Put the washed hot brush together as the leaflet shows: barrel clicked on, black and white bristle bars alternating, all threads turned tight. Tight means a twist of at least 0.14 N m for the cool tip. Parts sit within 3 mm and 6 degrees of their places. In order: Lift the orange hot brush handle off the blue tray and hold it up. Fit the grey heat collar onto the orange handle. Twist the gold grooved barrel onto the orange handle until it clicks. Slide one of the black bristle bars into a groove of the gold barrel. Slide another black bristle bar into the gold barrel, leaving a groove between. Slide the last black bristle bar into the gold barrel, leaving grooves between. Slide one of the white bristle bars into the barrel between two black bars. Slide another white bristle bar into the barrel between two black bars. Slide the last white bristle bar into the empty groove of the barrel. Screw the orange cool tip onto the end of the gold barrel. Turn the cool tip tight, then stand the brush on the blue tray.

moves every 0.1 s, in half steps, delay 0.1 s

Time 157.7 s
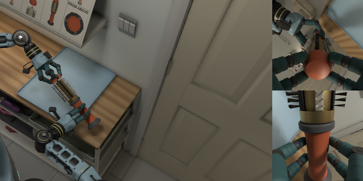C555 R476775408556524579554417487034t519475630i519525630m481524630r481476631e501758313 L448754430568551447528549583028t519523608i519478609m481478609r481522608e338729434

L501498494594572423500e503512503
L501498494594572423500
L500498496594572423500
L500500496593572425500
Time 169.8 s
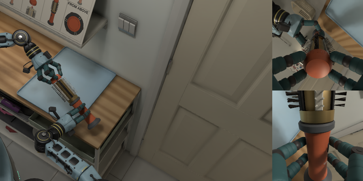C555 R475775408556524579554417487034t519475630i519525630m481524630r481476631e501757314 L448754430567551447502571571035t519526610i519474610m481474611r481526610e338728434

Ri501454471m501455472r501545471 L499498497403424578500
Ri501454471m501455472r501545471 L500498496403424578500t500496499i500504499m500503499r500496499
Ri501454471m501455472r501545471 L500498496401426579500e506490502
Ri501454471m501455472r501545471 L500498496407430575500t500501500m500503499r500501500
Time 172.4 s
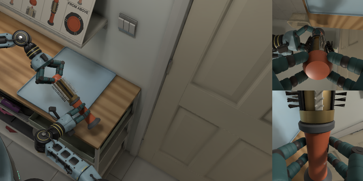C555 R475775408556524579554417486034t518475630i519525630m481524630r481476630e501756314 L448754430568551447565493576026t519521608i519479608m481477609r481522609e338730434

Ri502454471m502455471r502545471 L496496498599576421500
Ri502454471m502455471r502545471 L496496498599576421500e501514503
Ri502454471m502455471r502545471 L496496498597576420500
Ri502454471m502455472r502545471 L496496498597574420500
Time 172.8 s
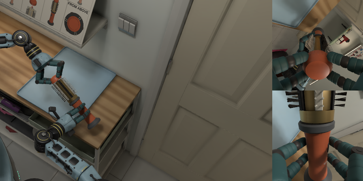C555 R475775408556524579554417486034t518475630i519525630m481524630r481476630e501757314 L448754430567551447569431521026t519521608i519479608m481477609r481522609e338732434

Ri502454471m502455472r502545471 L498496499597574420500
Ri502454471m502455471r502545471 L499496497597574420500
Ri502454471m502455471r502545471 L497496497597576420500
Ri502454471m502455472r502545471 L496496498597576420500
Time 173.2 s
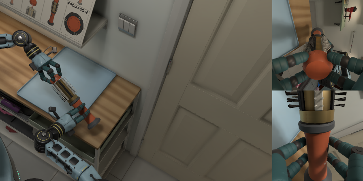C555 R475775408556524579554417486034t518475630i519525630m481524630r481476630e501757314 L448754430568551447526416452026t519521608i519479608m481477609r481522609e338733434

Ri502454471m502455472r502545471 L496496498597576420500t500492496
Ri502454471m502455472r502545471 L496496498597574420500
Ri502454471m502455471r502545471 L496496498599574421500
Ri502454471m502455472r502545471 L496496498599574421500
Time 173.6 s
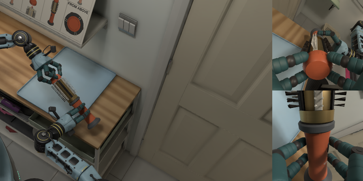C555 R475775408556524579554417486034t518475630i519525630m481524630r481476630e501757314 L448754430568551447465459416026t519522608i519479608m481477609r481522609e338734434

Ri501454471m501455472r502545471e501500498 L498496499582562435500t500496498i500507496m500508496r500492496e503512503
Ri501454471m501455472r501545471 L498496499550540460500t500500499i500500499m500499500r500500501
Ri501454471m501455472r501545471 Lt500502500i500498500m500498500r500502500
Ri501454471m501455472r501545471 Lt500503501i500497501m500497501r500503501
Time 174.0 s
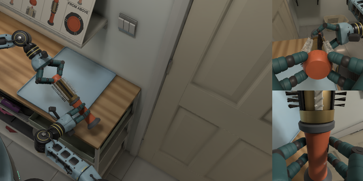C555 R475775408556524579554417486034t518475630i519525630m481524630r481476630e501757314 L448754430568551447437504423030t519523608i519477609m481475610r481524610e339735434

Ri501454471m501455472r501545471 L497498497t500503502i500497502r500503501
Ri501454471m501455472r501545471 Lt500503502i500497502m500498501
Ri501454471m501455471r501545471 Lm500498502
Ri501454471m501455471r501545471 Lt500501501
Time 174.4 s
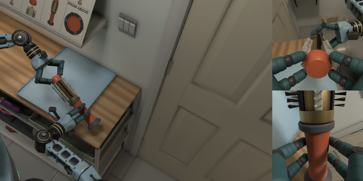C555 R475775408556524579554417487034t518475630i519525630m481524630r481476630e501757314 L448754430567551447436504423036t519526610i519474611m481473611r481527611e339735434

Ri501454471m501455471r501545471 L499498497484486513500
Ri501454471m501455471r501545471 L500498496453462539500m500500499
Ri501455471m501455471r501545471 L500498496424442561500m500501499
Ri501455471m501455471r501545471 L500498496409430574500
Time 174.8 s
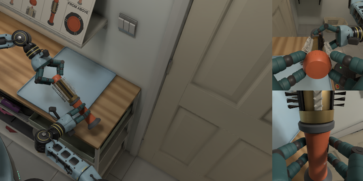C555 R475775408556524579554417487034t518475630i519525630m481524630r481476630e501757314 L448754430568551447452477416037t519527611i519474611m481473611r481527611e338735434

Ri501455471m501455471r501545471 L500498496403426578500
Ri501455471m501455471r501545471 L499498497403426580500
Ri501455471m501455471r501545471 L499498497403426578500
Ri501455471m501455471r501545471 L499498497403426578500
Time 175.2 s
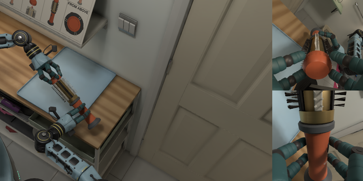C555 R475775408556524579554417487034t518475630i519525630m481524630r481476630e501757314 L448754430567551447509423437037t519527611i519474611m481473611r481527611e339733434

Ri501455471m501455471r501545471 L500498496403424578500
Ri501454471m501455471r501545471 L500498496403424580500m500501499e499500502
Ri501454471m501455471r501545471 L500498496403424580500
Ri501454471m501455471r501545471 L499498497403426580500
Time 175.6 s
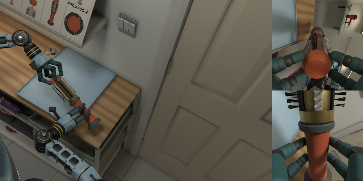C555 R475775408556524579554417486034t518475630i519525630m481524630r481476630e501757314 L448754430568551447561421502037t519527611i519474611m481473611r481527611e338732434

Rt501531487i501454471m501455472r501545471 L499498497403426580500
L499498497403426578500
L499498497403426578500
L500498496403426578500
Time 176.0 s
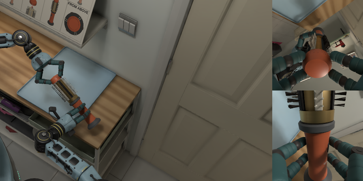C555 R475775408556524579554417487034t518475630i519525630m481524630r481476631e501757314 L448754430568551447571473565037t519527611i519473611m481474610r481527611e338731434

L500498496403426580500
L499498497403426580500
L499498497403424580500e502494501
L499498497403424580500
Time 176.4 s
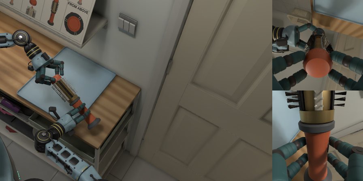C555 R475775408556524579554417487034t518475630i519525630m481524630r481476631e501757314 L448754430568551447532544584037t519527611i519473611m481474610r481527611e338729434

L497498497403426580500m500499501
L499498497403426578500
L499498497403426578500
Ri501454471m501455471r501545471 L500498496403426578500e502494501
